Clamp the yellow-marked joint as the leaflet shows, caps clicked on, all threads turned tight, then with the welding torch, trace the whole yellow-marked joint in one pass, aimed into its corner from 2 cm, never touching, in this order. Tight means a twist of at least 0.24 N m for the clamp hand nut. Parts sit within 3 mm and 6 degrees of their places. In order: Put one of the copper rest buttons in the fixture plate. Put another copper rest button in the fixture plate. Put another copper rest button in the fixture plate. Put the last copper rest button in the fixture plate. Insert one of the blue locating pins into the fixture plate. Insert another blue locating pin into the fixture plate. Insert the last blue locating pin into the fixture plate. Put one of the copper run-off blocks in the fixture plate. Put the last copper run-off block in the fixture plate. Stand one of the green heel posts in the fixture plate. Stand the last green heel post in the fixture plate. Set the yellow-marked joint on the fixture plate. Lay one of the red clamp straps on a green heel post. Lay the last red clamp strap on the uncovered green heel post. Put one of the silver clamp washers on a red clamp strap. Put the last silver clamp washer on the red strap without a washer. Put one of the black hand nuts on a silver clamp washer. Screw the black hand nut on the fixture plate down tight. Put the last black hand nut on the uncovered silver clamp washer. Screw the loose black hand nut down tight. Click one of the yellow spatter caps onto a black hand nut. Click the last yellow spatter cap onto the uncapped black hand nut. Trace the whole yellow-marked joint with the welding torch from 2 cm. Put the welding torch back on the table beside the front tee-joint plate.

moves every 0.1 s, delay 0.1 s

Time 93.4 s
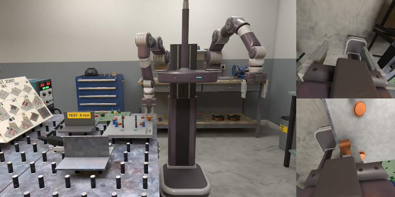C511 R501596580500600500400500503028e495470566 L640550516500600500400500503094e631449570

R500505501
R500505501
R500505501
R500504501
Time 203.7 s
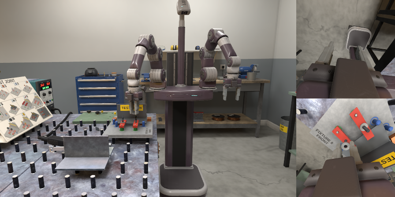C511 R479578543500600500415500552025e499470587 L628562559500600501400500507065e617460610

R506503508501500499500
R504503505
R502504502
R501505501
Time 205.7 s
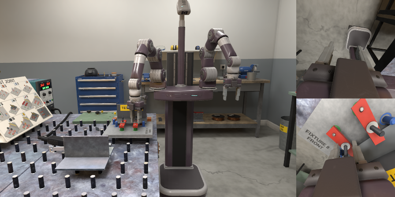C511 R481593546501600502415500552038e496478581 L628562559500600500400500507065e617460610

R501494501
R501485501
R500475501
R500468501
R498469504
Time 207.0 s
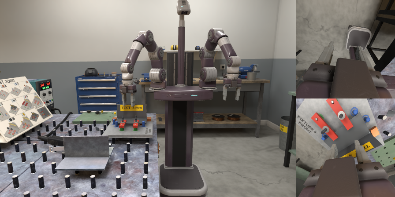C511 R467570564501600501411501545052e496462602 L628562559500600501400500507065e617460610

R466495547501494501500
R466500547501495501500
R466505547501495501500
R466510546501494501500
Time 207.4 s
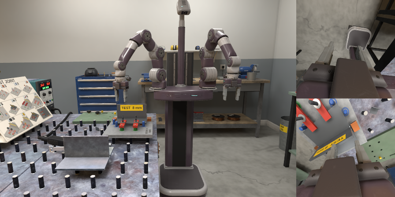C511 R454567583501600500407501538052e492460612 L628562559500600501400500507065e617460610

R467515545501494501500
R467517545502495501500
R467518545502495501500
R468519545501495501500
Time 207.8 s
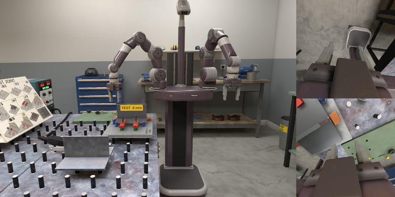C511 R440573601501600500405501530052e483463617 L628562559500600500400500507065e617460610

R468520544501494501500
R468519544501494501500
R468519544501495501500
R468519545501495501500
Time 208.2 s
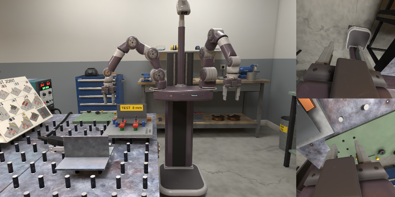C511 R427581619501600500403501522052e471470624 L628562559500600500400500507065e617460610

R468519545501495501500
R468519545501495502500
R468519544501495502500
R468519544501494501500
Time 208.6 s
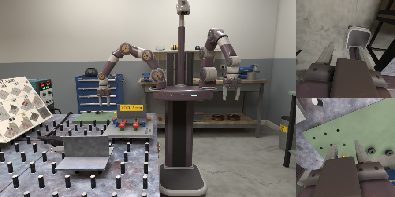C511 R414589637501600500401501515052e460480634 L628562559500600500400500507065e617460610

R468519544500494501500
R469518543500495501500
R470518541501495501500
R475515535501496501500
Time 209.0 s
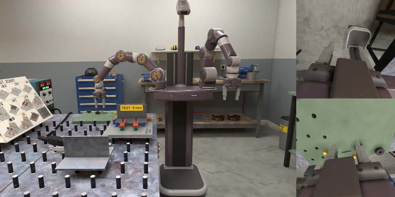C511 R400596655501600499400501507052e451493644 L628562559500600500400500507065e617460610

R481511526501497502500
R489507516
R495503507
hold
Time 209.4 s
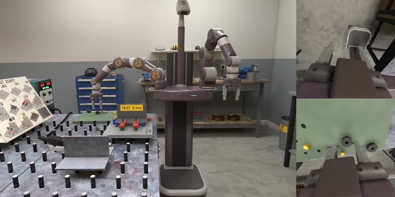C511 R392601666501600500400501503052e447504650 L628562559500600500400500507065e617460610

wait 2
R501499500
hold
R501499499
hold
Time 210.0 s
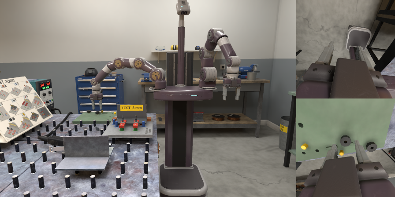C511 R392602667500600500400500503052e447505651 L628562559500600500400500507065e617460610

hold
hold
R501501500500496500500
R501503499500491500500
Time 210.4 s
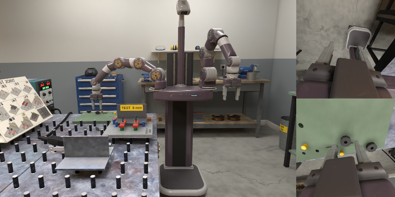C511 R392602666500600500400500503052e447505650 L628562559500600500400500507065e617460610

R501506499500488500500
R500508499500486500500
R501511499500487500500
R501512499500490500500
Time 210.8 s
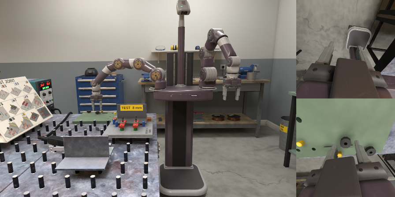C511 R392604666500600500401500487052e446507650 L628562559500600500400500507065e617460610

R501512499500494500500
R501512500
R501507500
R501502500
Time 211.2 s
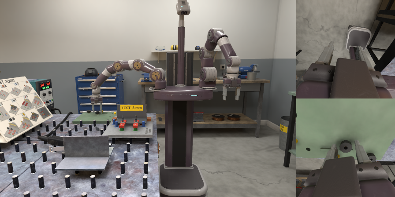C511 R392610666500600500403500477052e445511651 L628562559500600500400500507065e617460610

hold
R501499499500500500471
hold
hold
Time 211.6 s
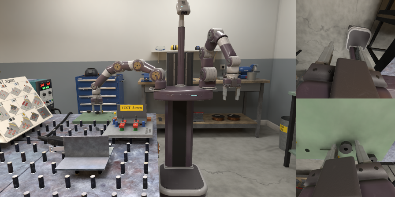C511 R392611666501600500403501477038e445511651 L628562559500600500400500507065e617460610

R500499500
R500498500
R501491499
R503483497
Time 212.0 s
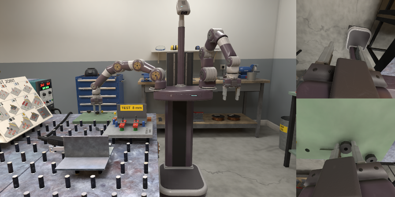C511 R392610666501600500403501477033e445511651 L628562559500600500400500507065e617460610

R506478491500498500500
R511478484500495500500
R517479473500492500500
R522479463500490500500
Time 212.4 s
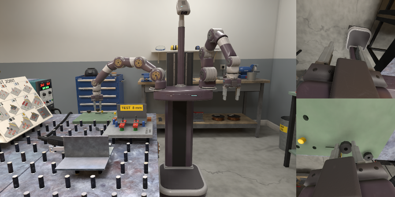C511 R395602661500600500404500473033e447503648 L628562559500600500400500507065e617460610

R526478457500489499500
R528477454500488499500
R529477453499488499500
R529477453499487499500
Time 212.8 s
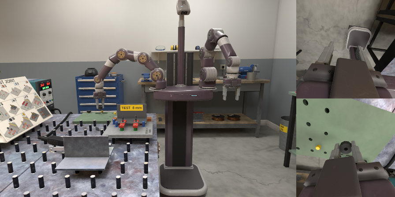C511 R405593644499600501409500458033e454489639 L628562559500600500400500507065e617460610

R529477454499487499500
R529478453499487499500
R529478453499488499500
R529477453500488499500
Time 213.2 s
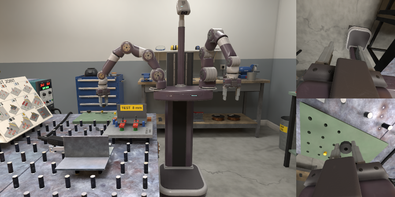C511 R416584625499600500418500442033e463477628 L628562559500600500400500507065e616460610

R529477454500488499500
R529477454499487499500
R529477454499487499500
R528477453499487499500
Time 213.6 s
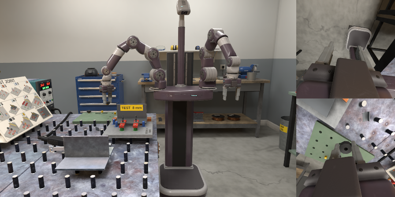C511 R428575606499600501430500429033e473469619 L628562559500600500400500507065e616460610

R529478453499487499500
R529479453499487499500
R530483453499487499500
R530489451499487499500
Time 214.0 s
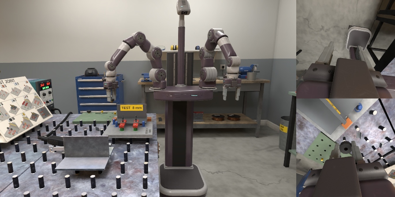C511 R439567587499600501444500417033e484463612 L628562559500600500400500507065e616460610

R530498451499487499500
R530506451499487499500
R529513451499487499500
R529517452499487499500
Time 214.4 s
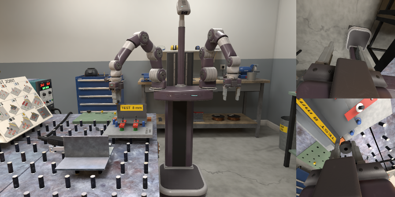C511 R451567567500600501460501408033e489463604 L628562559500600500400500507065e616460610

R528518454499488500500
R526517458499489500500
R521513467499491500500
R515509477499493500500
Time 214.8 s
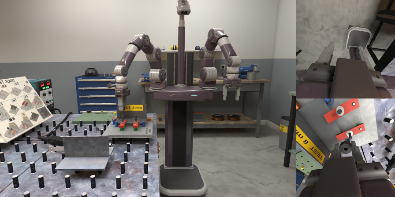C511 R462575549500600501476501403033e491469592 L628562559500600500400500507065e616460610

R508504489
hold
hold
hold
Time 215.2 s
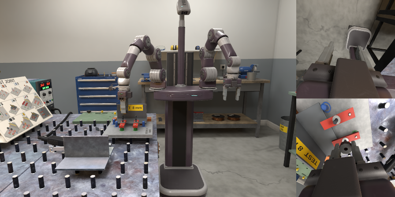C511 R464576544500600500480500402033e492472588 L628562559500600500400500507065e616460610

hold
R501499500
R497500502
R491503504500500499500
R490505505
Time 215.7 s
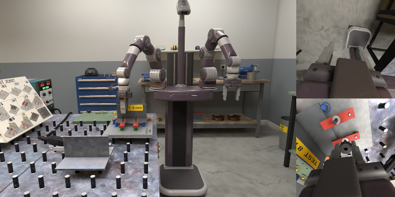C511 R464576544500600500480500402033e491472587 L628562559500600501400500507065e617460610

R494505503
R498505502
R501505501
R501508501
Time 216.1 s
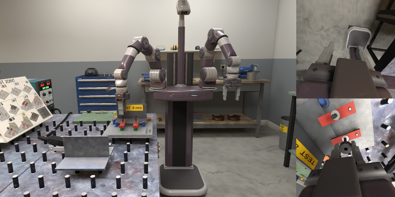C511 R461579545501600501480501402033e489473587 L628562559500600500400500507065e617460610

R501513501500500500500
R500518500
R500518500
R501514500
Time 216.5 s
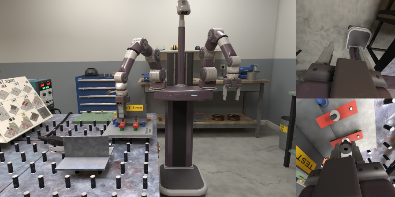C511 R461584546501600501480501402033e488476585 L628562559500600500400500507065e616460610

R501509500
R501504500
R501502500
hold
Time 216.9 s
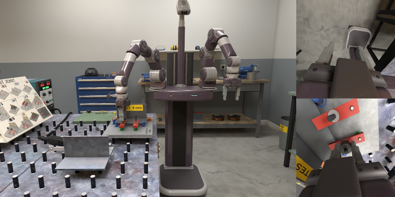C511 R461588546501600501480501402033e486479583 L628562559500600500400500507065e616460610

hold
R501502499499524500500
R501502499499549501500
R500502499499561501500
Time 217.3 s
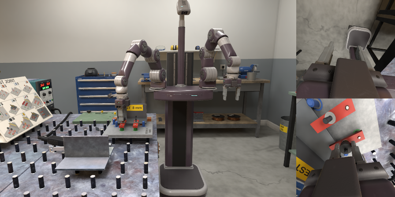C511 R461588546501600501459501409033e486479583 L628562559500600500400500507065e617460610

R500502499499561500500
R500502499499561500500
R500502499499562500500
R500502500499562500500
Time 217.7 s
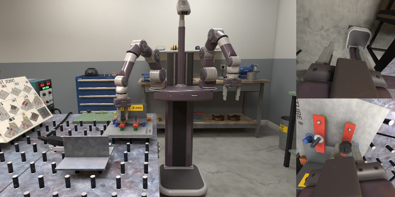C511 R461589546500600501404500472033e487479583 L628562559500600500400500507065e617460610

R500502500499562500500
R500502500498562500500
R500502500498562500500
R501502500499562500500
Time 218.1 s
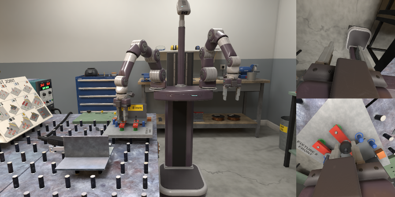C511 R461589546500600500418500557033e487479583 L628562559500600500400500507065e617460610

R501502500499562499500
R501502500499562499500
R501502500499562500500
R501502500499561500500
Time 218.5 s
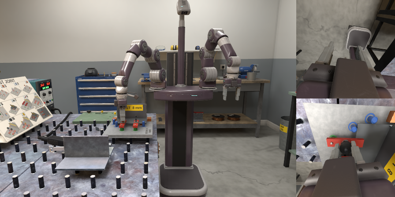C511 R461589546500600501492499600033e487479583 L628562559500600500400500507065e616460610

R501502500499561499500
R501502500498562500500
R502502500498562500500
R502502500499562500500
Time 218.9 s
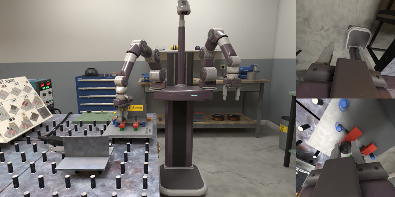C511 R461589546500600501571500570033e487479583 L628562559500600500400500507065e616460610

R502502500499562500500
R502502500499562500500
R502502499499558500511
R502502499499537500500
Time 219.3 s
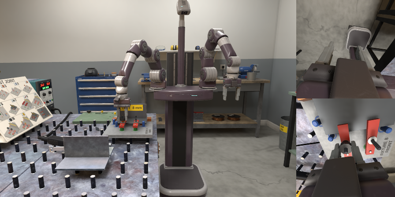C511 R461589546500600501600500490033e487479583 L628562559500600500400500507065e616460610

R501501500499515500500
hold
R500498501499496500500
R500498501500475500500
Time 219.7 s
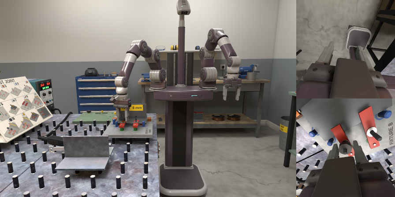C511 R461589546500600501595500468044e487479583 L628562559500600501400500507065e617460610

R500499501500453500500
R501499501500441500500
R501499501500438501500
R500498501500438501500
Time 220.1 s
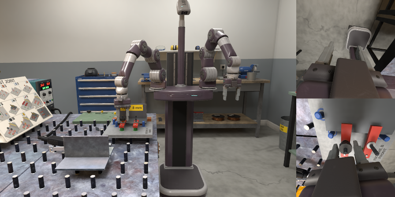C511 R461589546500600500594500534044e487479583 L628562559500600501400500507065e617460610

R500498501500439500500
R500499501500438500500
R501499501500438500500
R501499501501438501500
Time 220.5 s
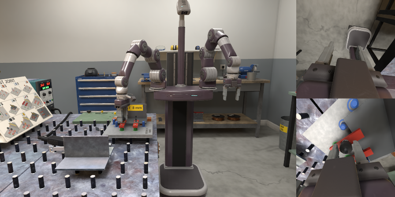C511 R461589546500600500533500594044e487479583 L628562559500600500400500507065e616460610

R500498500500438501500
R500499500500438500500
R500499501500439500500
R501499501501439501500
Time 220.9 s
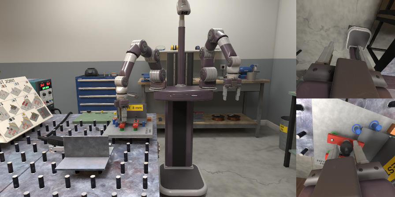C511 R461589545500600500448500585044e487479583 L628562559500600500400500507065e616460610

R501498501501438501500
R501498501500438501500
R500499501500438500500
R500499501500439500500
